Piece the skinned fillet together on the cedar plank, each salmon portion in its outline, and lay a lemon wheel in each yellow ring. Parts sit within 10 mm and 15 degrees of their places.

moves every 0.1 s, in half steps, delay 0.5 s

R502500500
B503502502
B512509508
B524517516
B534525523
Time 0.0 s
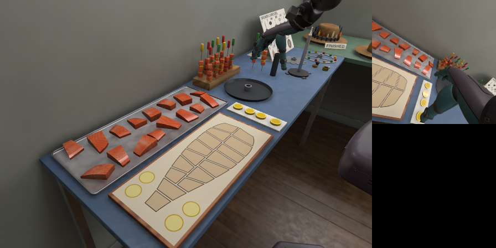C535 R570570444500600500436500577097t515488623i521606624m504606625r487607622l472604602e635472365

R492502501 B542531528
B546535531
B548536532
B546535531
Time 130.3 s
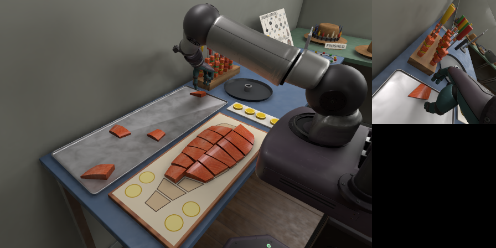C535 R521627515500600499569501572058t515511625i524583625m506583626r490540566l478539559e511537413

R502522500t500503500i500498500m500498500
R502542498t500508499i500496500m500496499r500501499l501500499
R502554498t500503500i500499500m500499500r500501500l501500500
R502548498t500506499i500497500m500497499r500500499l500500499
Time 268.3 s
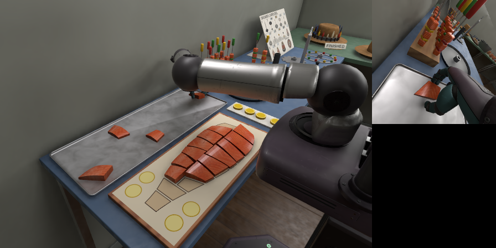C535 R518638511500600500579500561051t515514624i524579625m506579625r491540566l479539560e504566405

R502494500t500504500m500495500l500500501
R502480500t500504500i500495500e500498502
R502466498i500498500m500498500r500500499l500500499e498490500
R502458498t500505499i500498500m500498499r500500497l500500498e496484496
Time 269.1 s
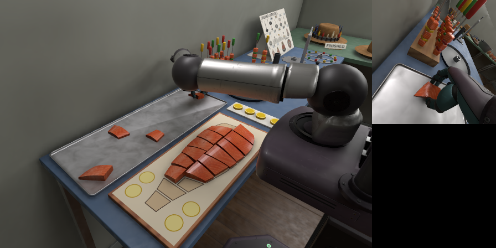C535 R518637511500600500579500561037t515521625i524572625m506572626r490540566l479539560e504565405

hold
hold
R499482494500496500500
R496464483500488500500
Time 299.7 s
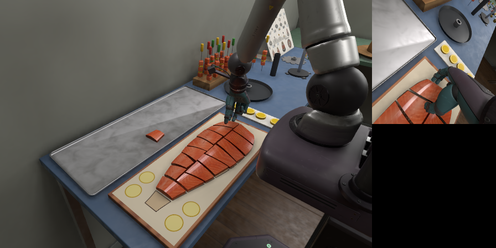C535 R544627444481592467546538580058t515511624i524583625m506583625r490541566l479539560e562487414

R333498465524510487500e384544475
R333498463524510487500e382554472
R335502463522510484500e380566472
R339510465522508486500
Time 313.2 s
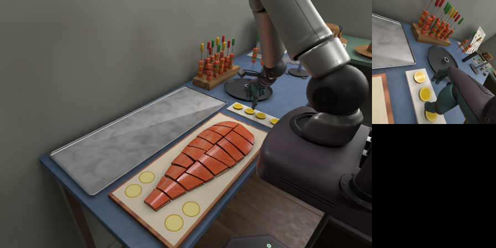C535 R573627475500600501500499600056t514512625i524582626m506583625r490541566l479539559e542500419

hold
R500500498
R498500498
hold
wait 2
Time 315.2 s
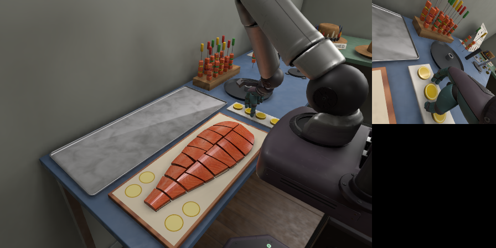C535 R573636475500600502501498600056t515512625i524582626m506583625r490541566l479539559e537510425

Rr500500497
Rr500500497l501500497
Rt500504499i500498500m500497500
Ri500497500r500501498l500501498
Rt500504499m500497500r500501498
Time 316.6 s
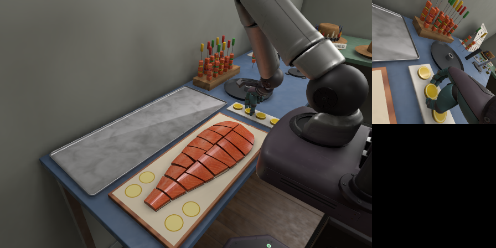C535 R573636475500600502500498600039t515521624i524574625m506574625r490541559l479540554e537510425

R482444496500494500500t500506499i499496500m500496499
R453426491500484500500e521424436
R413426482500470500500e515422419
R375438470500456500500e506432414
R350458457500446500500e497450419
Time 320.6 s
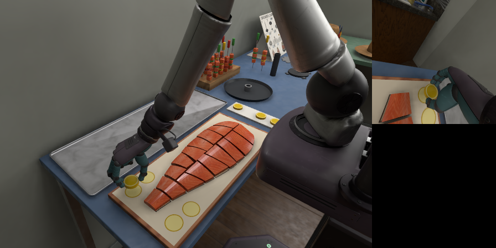C535 R465626364498600499406498467038t515521624i523573626m507573625r490541559l479540554e525494368

R502518500
R504538500
R504548498
R502544498
R502528498
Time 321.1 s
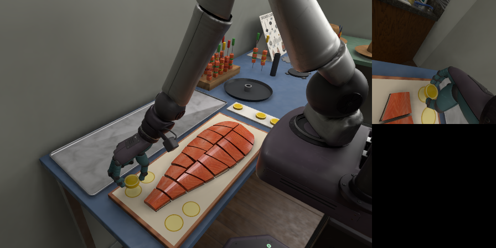C535 R465626364498600499406498467038t515521624i523573626m507573625r490541559l479540554e525494368

hold
hold
hold
Rt500504500i500498500m500497499
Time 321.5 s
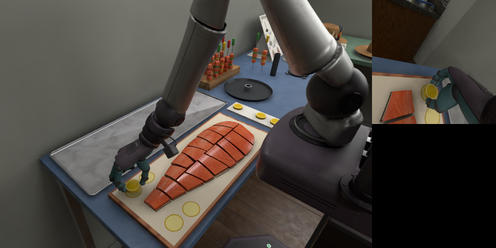C535 R465632364499600499406498467038t515521624i523573626m507573625r490541559l479540554e521498367

R502492500t500501500i500499500m500499500e503496492
R502476500t500499500i500501500m500501500
R504456502t500497500i500504500m500504500
R506438517502504500500t500495500i500506500m500506500
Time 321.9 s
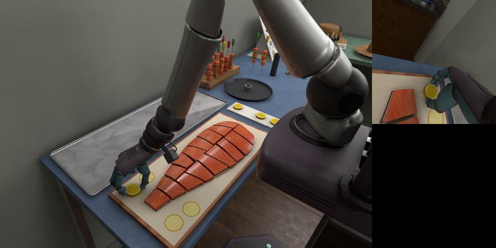C535 R465635364498600499406498467038t515521624i523573626m507573625r490541559l479540554e518501366

R512430538500508500500t500493500i500507500m500507500r500500502l500500502
R523438579500520500500r500498503
R537452617500530500500t500497500m500502500r500498503
R552472647500538500500r500499503l500500502
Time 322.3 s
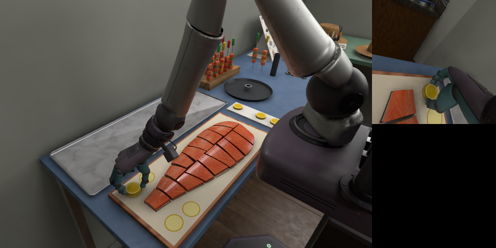C535 R465633364498600499406498467040t515519625i523574626m507574626r490541559l479540554e519500365

R562486660500544500500e525486543
R574494663500546500500r500500502l500500502e517492542
R582498660500548500500r500500502e515496542
R591498657500548500500l500500501e515498546
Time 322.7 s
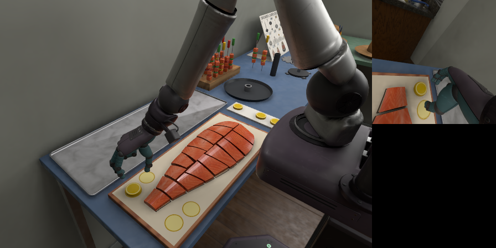C535 R467623372498600499404498473054t515513625i523581626m507581626r490540562l478540555e527492370

R597498654500550500500r500501501l501499502e515500548
R602498651502550500500
R606498645502550500500
R613500642500550498500
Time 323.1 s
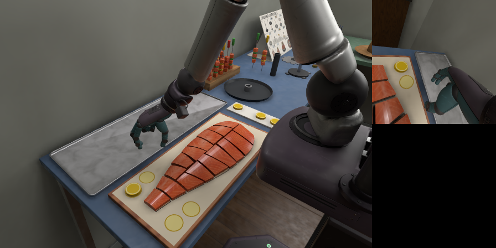C535 R477620398498600500400498498055t515512625i523581626m507581626r490540564l478540558e532489378

R617500638500550498500
R621500635500550500500e517510558
R626498631502550500500e517512558
R628498627502550500500e519514561
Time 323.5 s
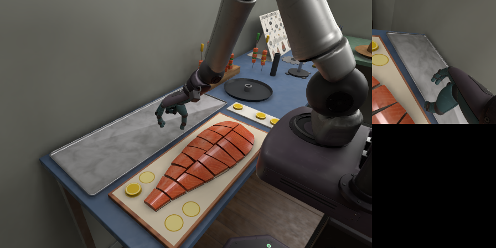C535 R493620424498600500404498526055t515512625i523581626m507581626r490540566l479539560e535489386

R633498622500550500500e525514563
R640500615500548500500e529516564
R645500609500548500500e531518564
R646502599500546498500
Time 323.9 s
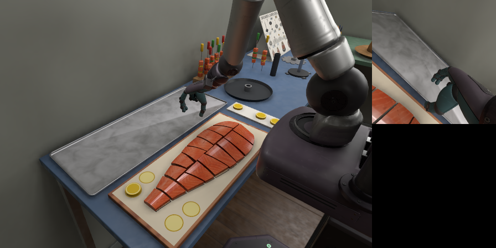C535 R512620447498600500415498553055t515512625i523581626m507581626r490540566l479539560e538489397

R645508589500544498500
R627520571502536498500
R603534552502528500500
R567540530502518500500
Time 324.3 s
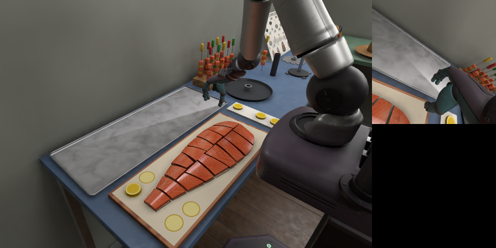C535 R533620468498600501433498574055t515512625i523581626m507581626r490540566l479539560e542492407

R537538514
R516524504
hold
hold
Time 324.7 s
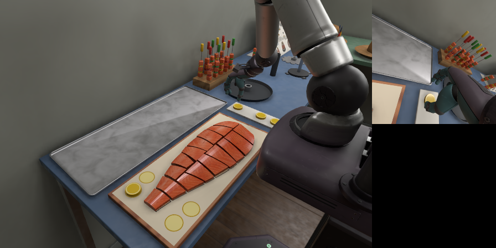C535 R556622482499600501453498588055t515512625i523581626m507581626r490540566l479539560e548496418

R500500498
hold
hold
hold
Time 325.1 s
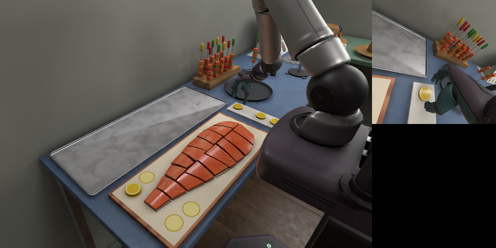C535 R562628485499600502458498591055t515512625i523581626m507581626r490540566l479539560e548502425

hold
R498498498
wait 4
R500518498t500499500i500501500m500501500
R498536500
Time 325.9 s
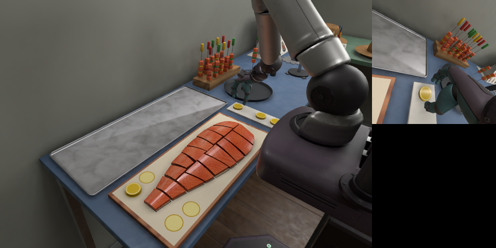C535 R562628485499600502458498591055t515512625i523581626m507581626r490540566l479539560e548502426

R498542500e479540524
R500536500e484534520
R500526498e486528515
R500518498
hold
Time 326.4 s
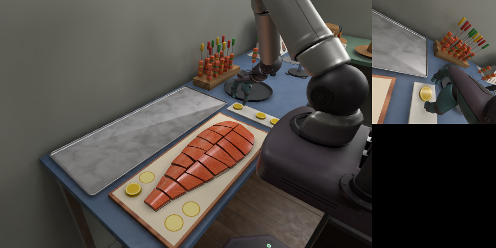C535 R562630485499600502458498591056t515512625i524582626m507582625r490540566l479539560e547503426

hold
R502500498
hold
hold
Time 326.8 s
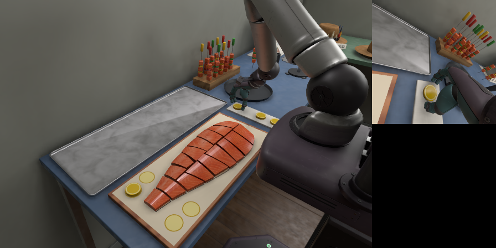C535 R562636485499600502458498591056t515511625i524582626m507582625r490540566l479539560e545509430

Rt500511500i500489500m500489500
Rt500504500i500499500m500498500l500500499
Rt500507499i500498499m500497499r500500497l500500497
R500502500500500500500t500507499i500498499m500497499
Rr500500497l500500497
Rr500500497l500500498
Rt500505500i500498500l500501498
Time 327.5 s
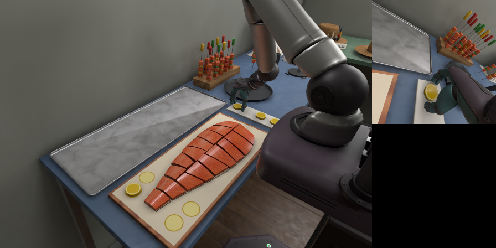C535 R562636485499600502458498591053t515512625i524580626m507580626r490540566l479539560e544510430

Rm500498500r500501498l500501498
Ri500498500m500497500
Rt501505499i500498500r499501498
Rt501506499i500498500m500497499
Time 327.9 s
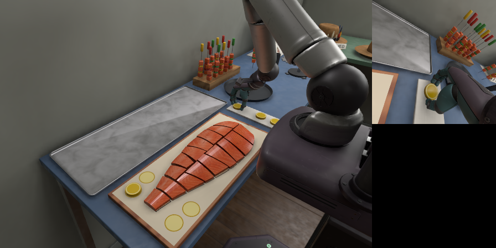C535 R562637485499600501458499591041t515519624i524575625m507575625r490540563l479539557e544510430

Ri500498500
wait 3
R502498498
R500488498
R500468498
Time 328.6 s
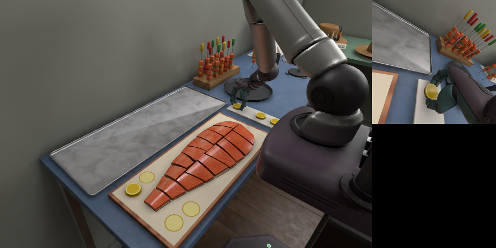C535 R562637485500600501458499591039t515520624i524573625m507574625r490541559l478540554e544510430

R487446490500498500500
R464430478500492500500
R432428458500482500500
R399436436500474500500e490434414
R379452414500466500500e480446411
R370472401500462500500e471460416
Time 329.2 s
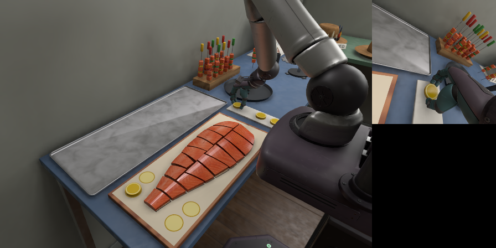C535 R561634485499600501458498591039t515520624i524573625m507574625r490541559l478540554e545508429

R370486390500460500500e471470422
R374494385500458500500e470478428
R379498379500458500500e472482428
R384498374500456502500e476484431
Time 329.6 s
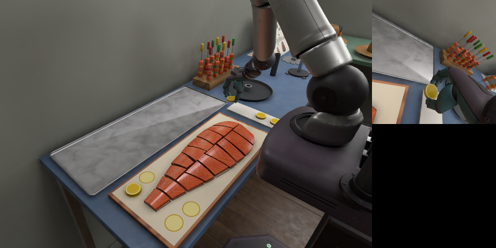C535 R549623478499600502449498586039t515520624i524573625m507574625r490541559l478540554e546497418

R388500370498456502500e478488431
R390498369498456502500e481488433
R393498365500456500500
R397498363500456500500
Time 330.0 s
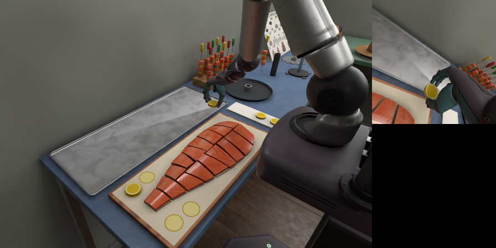C535 R528620460499600502430498572039t515520624i524573625m507574625r490541559l478540554e541491405

R401500360500454500500
R404500358498454502500
R408498357498456502500e487500442
R412498353500456502500
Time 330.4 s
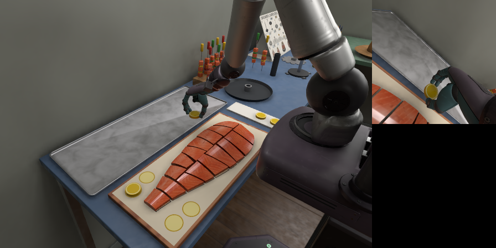C535 R509620439499600501415498552039t515520624i524573625m507574625r490541559l478540554e537489393

R420498352500458500500
R430500351500460500500
R443506365500464500500
R457518384498470502500
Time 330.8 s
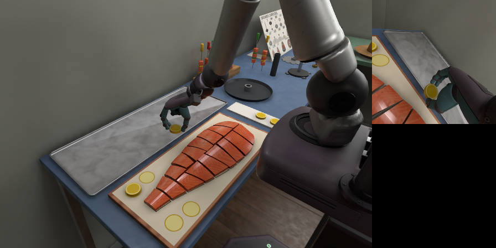C535 R492620415499600501404499528039t515520624i524573625m507574625r490541559l478540554e535488382

R471528416498478502500
R485532452
R496526479
R503516494500498500500t499505500m500497500
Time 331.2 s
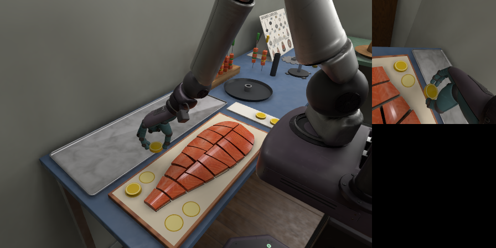C535 R478620391499600500400499505039t515520624i524573625m507574625r490541559l478540554e533488372

hold
hold
hold
R502498500
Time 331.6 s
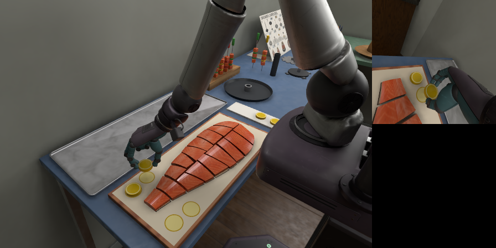C535 R473625377499600500400499492039t515520624i524573625m507574625r490541559l478540554e528491367

hold
hold
R504498500
hold
